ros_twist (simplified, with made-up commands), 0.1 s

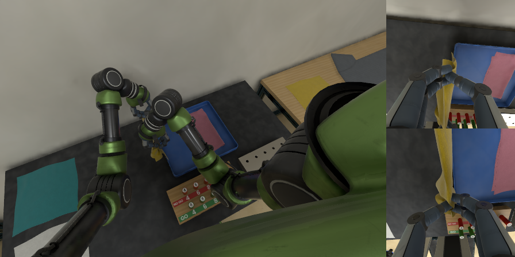R 425 -34 178, 0 0 -100, 0 -100 0, 0, tips 0 -4 141, 12 6 144, -12 7 144. L 591 -35 177, 0 0 -100, 0 -100 0, 0, tips 0 -1 139, 12 -6 144, -12 -3 143. Base. Camera 95 -30 821, 45 -22 -86, -43 -90 0

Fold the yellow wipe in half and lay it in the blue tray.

right_twist: {linear: {x: -0.001, y: 0.004, z: 0.000}, angular: {x: 0.00, y: 0.00, z: 0.00}}
right_gripper: {position: 0.000}
right_thumb: {thumb_x: 0.000, thumb_y: 0.000, thumb_z: 0.000}
right_index: {index_x: 0.000, index_y: 0.000, index_z: 0.000}
right_middle: {middle_x: 0.000, middle_y: 0.000, middle_z: 0.000}
left_twist: {linear: {x: -0.001, y: 0.004, z: 0.001}, angular: {x: 0.00, y: 0.00, z: 0.00}}
left_gripper: {position: 0.000}
left_thumb: {thumb_x: 0.000, thumb_y: 0.000, thumb_z: 0.000}
left_index: {index_x: 0.000, index_y: 0.000, index_z: 0.000}
left_middle: {middle_x: 0.000, middle_y: 0.000, middle_z: 0.000}
cmd_vel: {linear: {x: -0.001, y: 0.281}, angular: {z: 0.00}}
